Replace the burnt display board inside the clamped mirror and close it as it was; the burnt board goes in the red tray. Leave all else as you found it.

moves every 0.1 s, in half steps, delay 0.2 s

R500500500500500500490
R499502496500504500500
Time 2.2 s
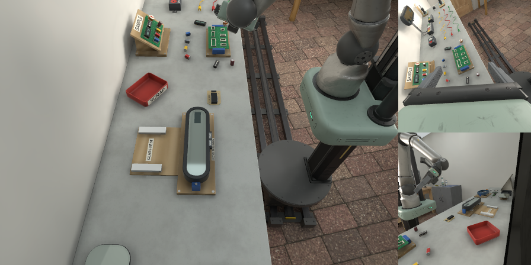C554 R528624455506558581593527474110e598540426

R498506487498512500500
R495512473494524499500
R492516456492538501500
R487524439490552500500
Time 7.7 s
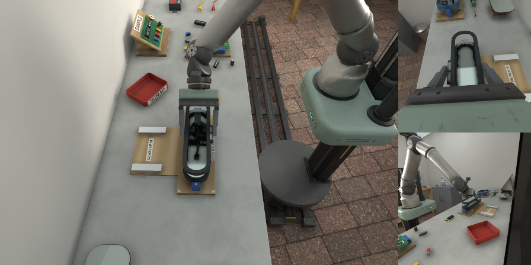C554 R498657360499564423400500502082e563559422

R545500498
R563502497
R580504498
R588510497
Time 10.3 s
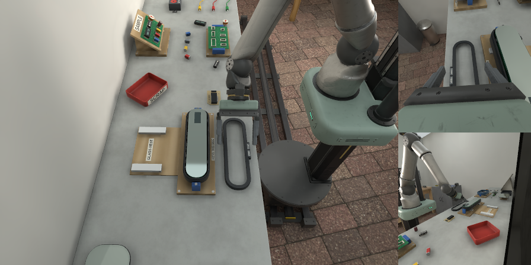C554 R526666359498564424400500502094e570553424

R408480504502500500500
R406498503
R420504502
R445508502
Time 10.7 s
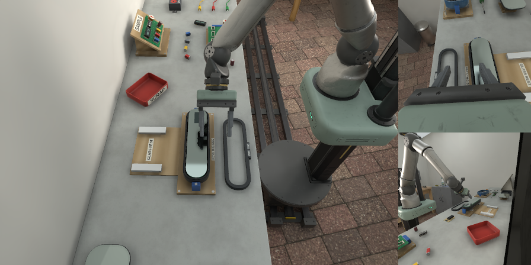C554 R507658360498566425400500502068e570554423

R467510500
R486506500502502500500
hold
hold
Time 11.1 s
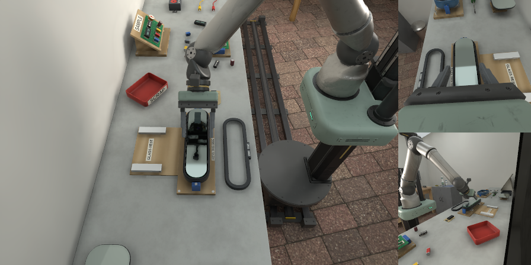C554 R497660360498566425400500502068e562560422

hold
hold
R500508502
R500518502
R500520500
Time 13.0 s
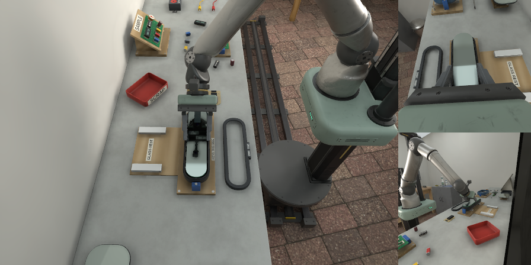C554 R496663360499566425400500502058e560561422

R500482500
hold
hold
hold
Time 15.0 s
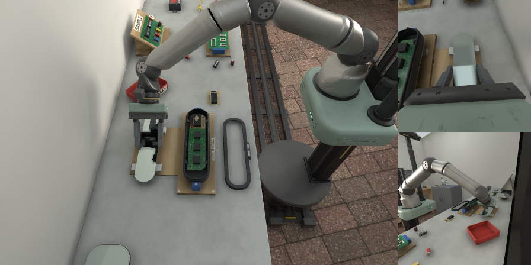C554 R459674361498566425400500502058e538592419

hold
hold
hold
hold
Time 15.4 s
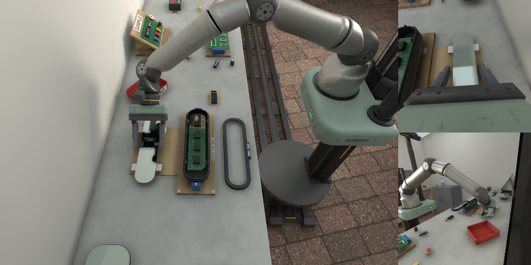C554 R459675361498566425400500503069e538592419

hold
R502488500
R504470501
R513448498
R527434495
R555438489
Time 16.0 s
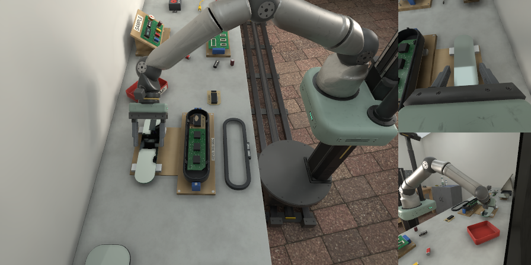C554 R459672361498566425400500503069e539590419

R580454486502500500462e558416494
R597474483e562420495
R602492484e557434500
R596504487
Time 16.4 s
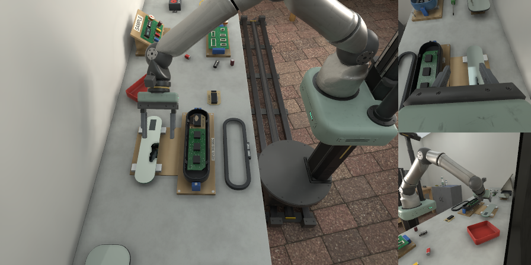C554 R471659359498566425400500503069e549574419

R586506485
R559510490
R531512495
R513510498
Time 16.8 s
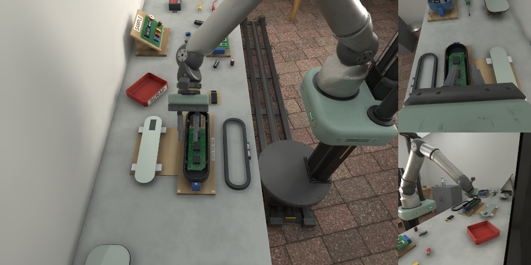C554 R492659356497566425400499503031e560562419

R504502499
R500500500502500500500
R500500500
hold
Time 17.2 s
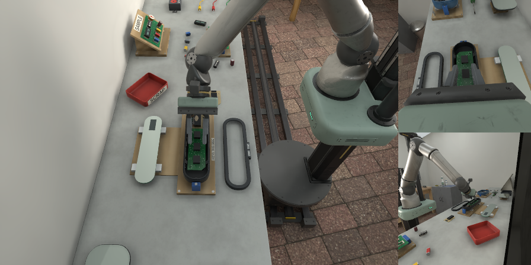C554 R497661355498566425400500503031e561561420

hold
R498506500
R498512500500498498500
R498518500
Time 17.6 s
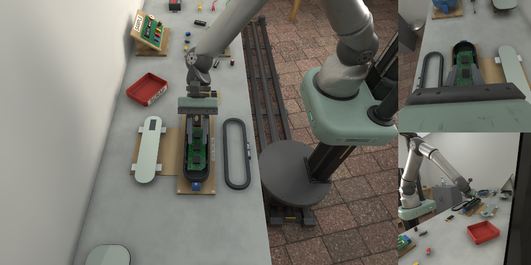C554 R497661355498567426400499503031e562560419

R500522500
R500520500
R498516502
R500508500
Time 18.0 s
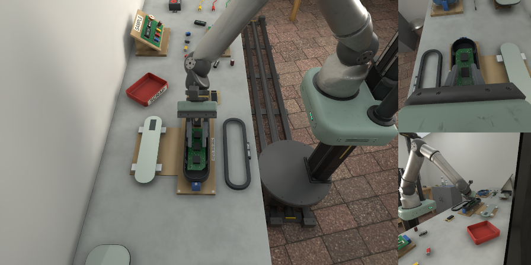C554 R496665355499567426400500502031e559563419

hold
hold
R500500500500500500483
hold
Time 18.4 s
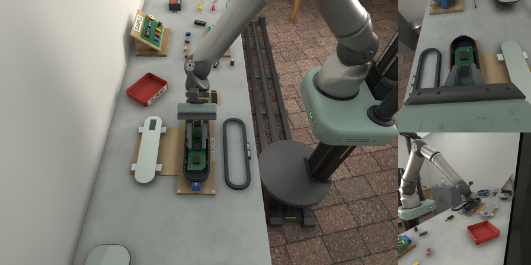C554 R496666355499567426400500502031e558564419

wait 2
R500500500500500500493
R500492500500500500504
R500480500
R500462500
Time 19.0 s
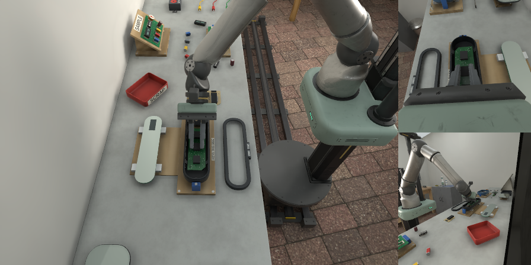C554 R496666355499567426400500502019e558564419

R500452502
R498460502
R500468500
R500484500
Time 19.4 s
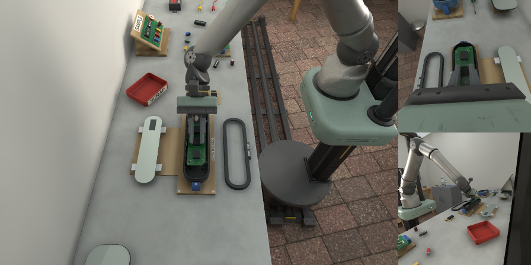C554 R496660355499567426400500502019e562560419

R500496500
hold
hold
R506500489
R512500476
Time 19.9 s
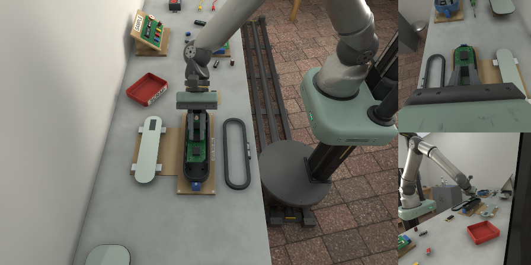C554 R496655355499567426400500502019e564559419

R524500456
R536500437
R544500423
R548500413
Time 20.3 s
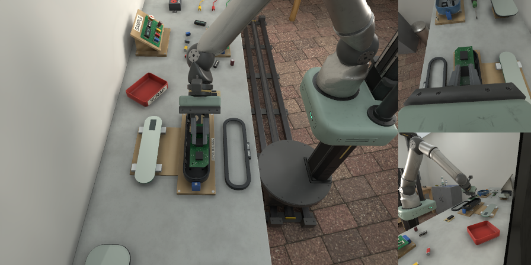C554 R499655350499567426400500502019e565558417

R550500411
R550498411
R548498411
R548504413500502500500
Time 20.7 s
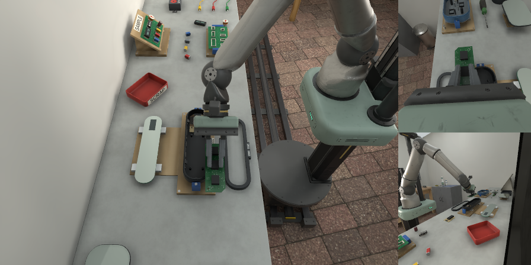C554 R508656334499567426400500502019e568557411

R545520419
R541538430
R527562450
R515574470
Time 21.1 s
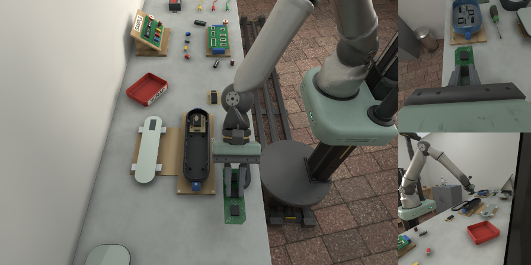C554 R521657312498567426400500503019e570558403

R507564485
R503546496
R500528500
R500518500
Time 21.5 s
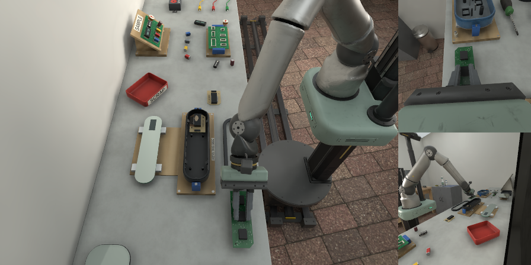C554 R525672304498567426400500503019e562566398

R500508500
R500504502500500500512
hold
R500500500
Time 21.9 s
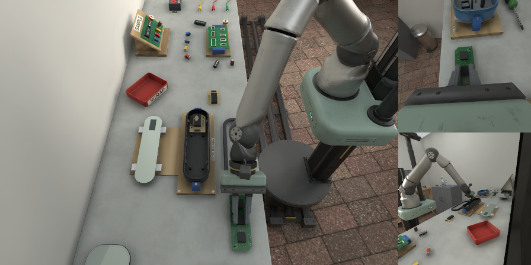C554 R525676304498567426400500503019e559569398

hold
hold
hold
R500488500
R500472502
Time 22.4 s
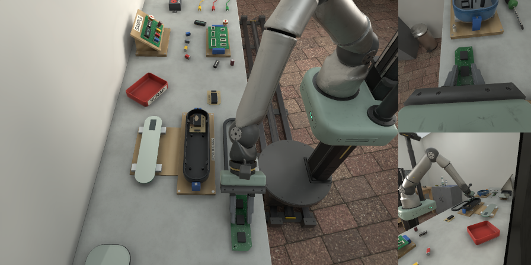C554 R525676304498567426400500503031e559569398

R499448508
R495432519
R484434544502500500500
R474448568502500500497
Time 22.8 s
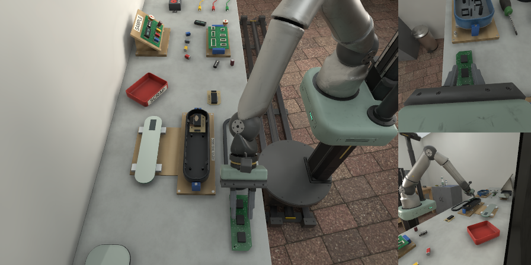C554 R525670305498567426400500503031e562565399

R468470586
R467488594502498500500
R464498597
R464498597502500500500
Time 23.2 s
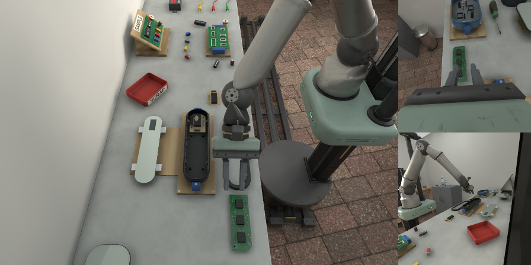C554 R520658319498568427400500503028e570557406

R464502599
R464502597502500498500e497496528
R462500597
R465500595502500500500
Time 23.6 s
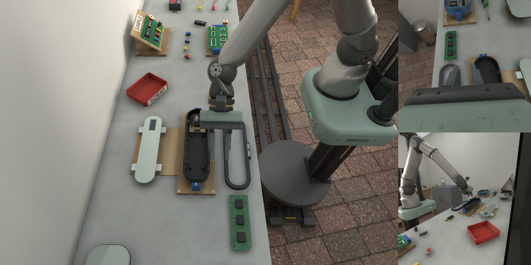C554 R511658343498569428400500503028e570555415

R464502597
R465502595502498500500
R466506589
R472510576502500500500
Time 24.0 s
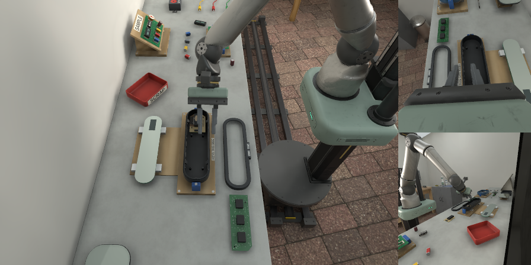C554 R504658362498570428400500503028e568555422

R481514551
R489514527
R496510511
hold
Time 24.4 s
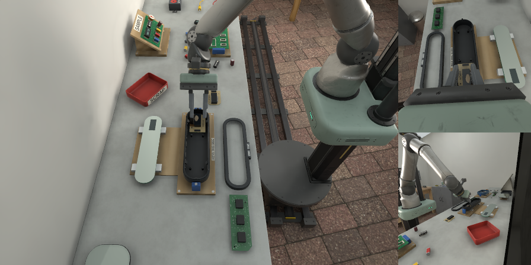C554 R497660379498571429400499502028e565557428

hold
hold
R500506498500500498500
R500514498
R500522500
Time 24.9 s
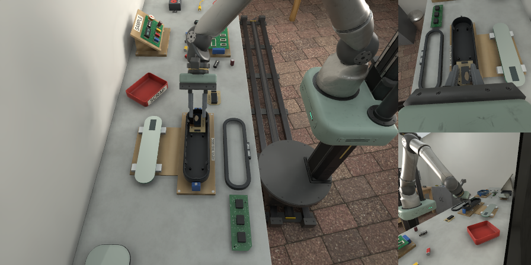C554 R497661380498571429400499502028e564558428

R500524500
R500522500
R500518500
hold
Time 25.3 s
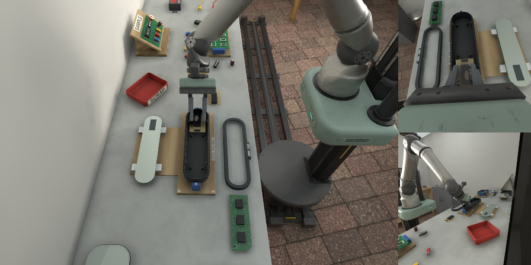C554 R497666380499571429400500502028e561560428

hold
R500500500500500500488
hold
hold
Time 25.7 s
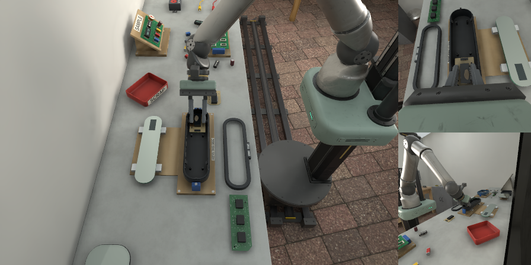C554 R497668380499571429400500502025e560561429

hold
R500500500500500500493
R500492500500500500504
R500482500
R502464500
R500458500
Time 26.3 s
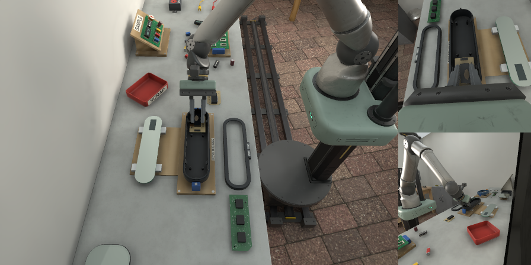C554 R497667380499571429400500502021e560561428

R500462500
R500470500
R500484500
hold
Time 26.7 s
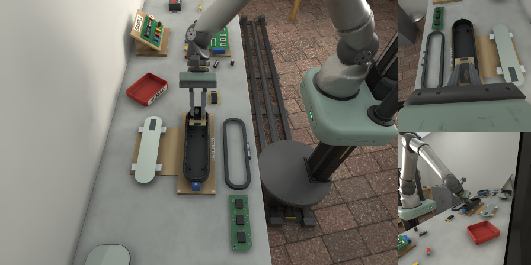C554 R497659380499571429400500502021e565557428

hold
R493500507500504500500
R483500515500508500500
R468500529500512500500
R456500543500518500500
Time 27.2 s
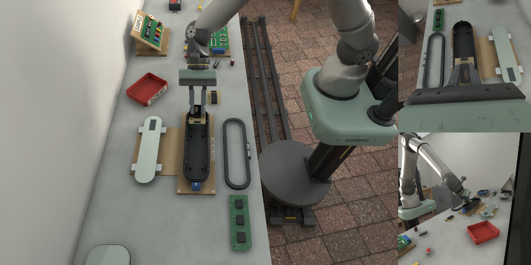C554 R496657381498571429400500503021e566556428

R441500558500524500500
R428502571500530500500
R422500575500532502500
R421500577500532502500
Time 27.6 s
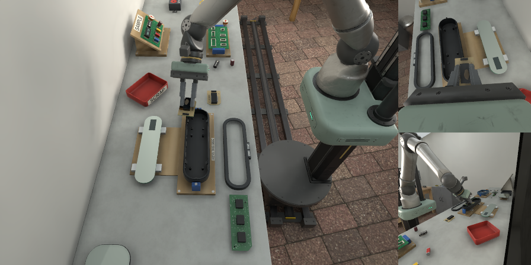C554 R487657390489571430401500517021e563558431

R421500577500532500500
R421500577500532500500
R425500578500532502500
R428504572500532502500
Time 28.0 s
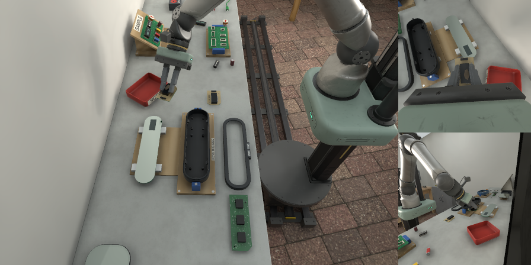C554 R469657407472571435408501540021e558563436

R438516562500526502500
R453528546500520500500
R473530528500512500500
R490526508
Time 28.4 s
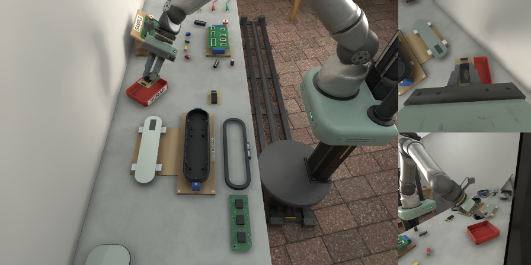C554 R453659423458570443420500559021e553569440

R500516502
hold
hold
hold
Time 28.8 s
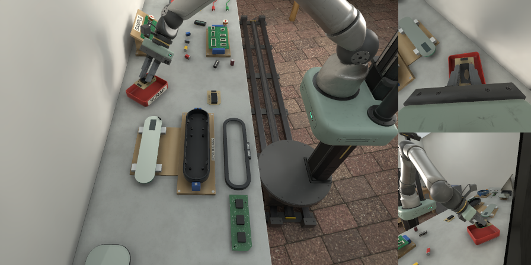C554 R450664426455570445423500564021e550574441

R500508500
R498520500
R498536500502502500500
R500544498
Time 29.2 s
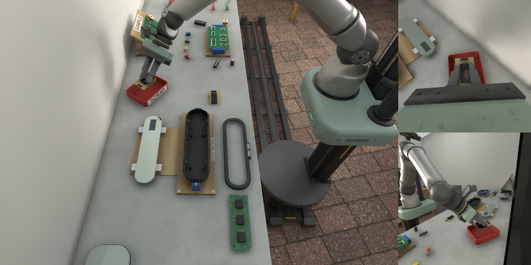C554 R450666427455570445423500564021e550574441

R500542498500500500500
R500532500
R500524500
R500516500
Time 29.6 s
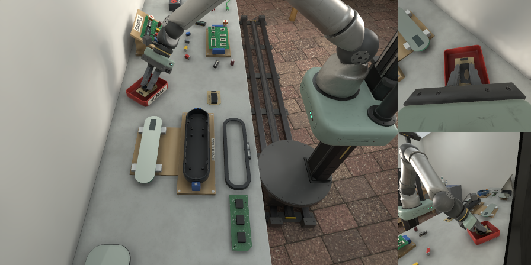C554 R449675426454571446423500564021e547578442

R500508500
R500502500500500500510
hold
hold
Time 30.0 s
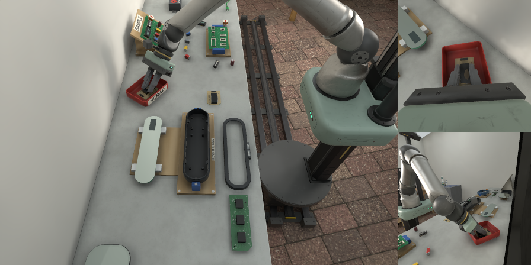C554 R449677426454570446423500564021e546580443

hold
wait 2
R500486500
R500472500
R502462500
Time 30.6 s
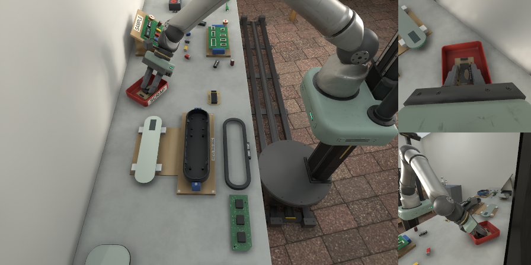C554 R449677426454571446423500564031e545580443

R504456499
R515464497505496497500
R529480495509490494500e514476476
R548492492514484488500e515474470
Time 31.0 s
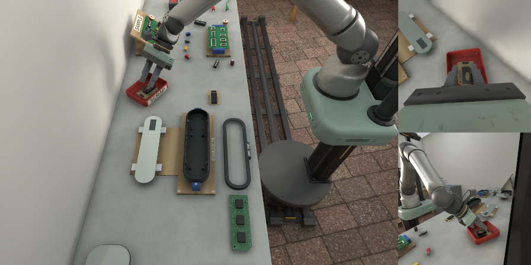C554 R450669426455571446423500564031e548575442

R565498489519480487503e522470469
R575504489521478485500
R579508488523476484500
R579506490525476486500
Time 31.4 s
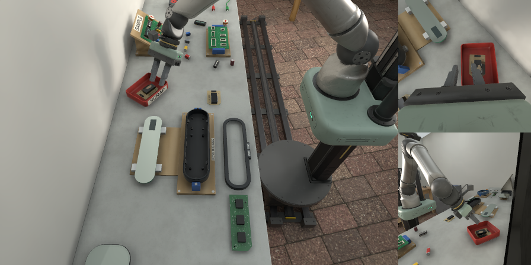C554 R460667425466579449417499555031e553569436

R579506490526476488500
R579506490526476488500
R577504489526476488500
R577504491528476491500
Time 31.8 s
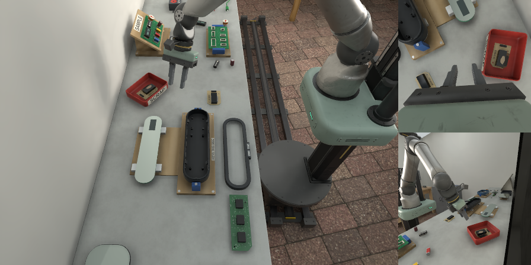C554 R480668422484591462407499537034e559562428

R577504491528474491500
R577504491528476493500
R572504493527478495500
R564502493525478496500
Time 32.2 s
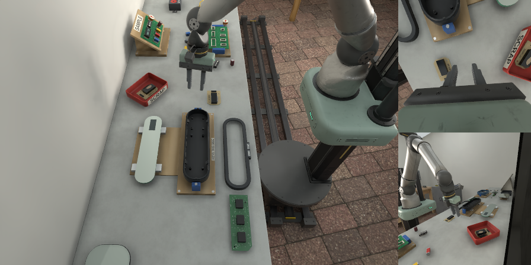C554 R495669420495597478402499520034e568555420

R552502493521482498500
R537502496514488499500
R523502498509494497500
R510502500504498499500
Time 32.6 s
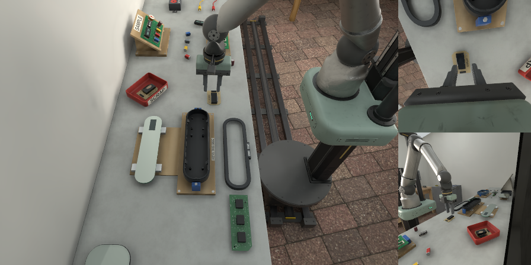C554 R511670419499600497400499504034e577550413

R502500498
hold
hold
R498510500
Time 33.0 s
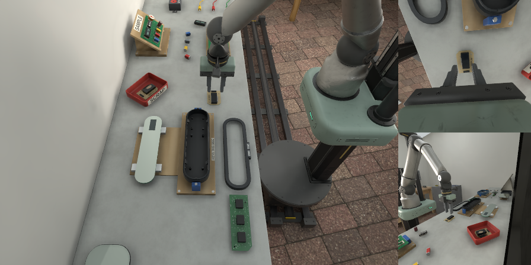C554 R513670419499600500400499502034e579550412

R496522501
R496534501
R498540502
R500532502
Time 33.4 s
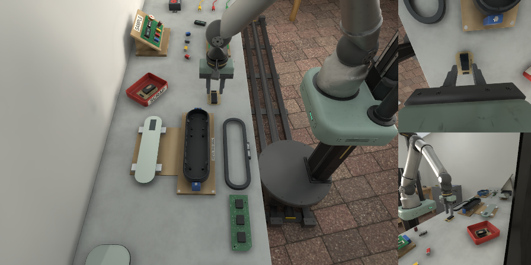C554 R512673419500600500400500502034e577551411

R500522500
R500512500
R500504500
hold
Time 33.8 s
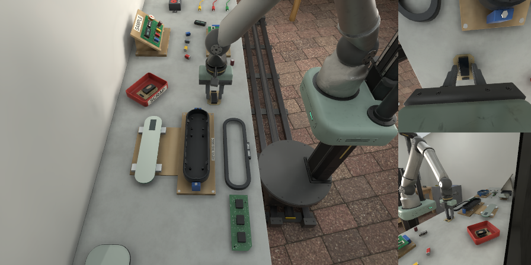C554 R512679419500600500400500502034e572554411

R500500500500498498482
R500500500
R500500500500500500500
hold
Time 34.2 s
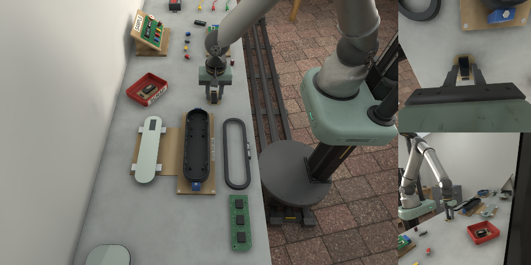C554 R512680419500600501400500501022e572554411

hold
R500500500500500500493
R500500500500500500504
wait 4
R500486500
R500470500
R498448498500496500500
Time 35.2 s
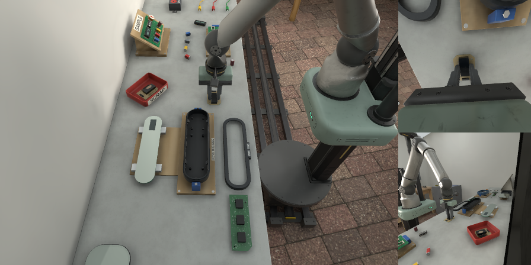C554 R512680419500600500400500501021e572554411

R497428495500490500500
R496424491500474500500
R495432483500458500500
R490458476500442500500
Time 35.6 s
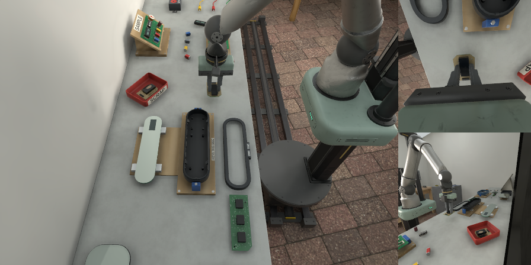C554 R512669418500600500400500497021e579550412

R489484472498430500500
R485496469500426500500
R487498469500426500500
R487500469500426500500
